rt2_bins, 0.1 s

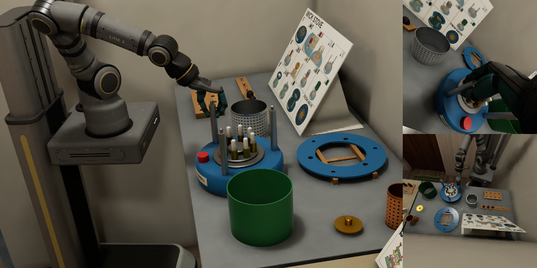R 410 -136 150, 0 0 -100, 100 9 0, 11, tips 12 26 104, 20 49 105, 5 50 105. Base. Camera 605 -1354 734, -17 87 -46, 99 13 -10

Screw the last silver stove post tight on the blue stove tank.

0 128 128 127 128 129 95 255 128 130 127 128 127 128 128 127 127 128 128 128
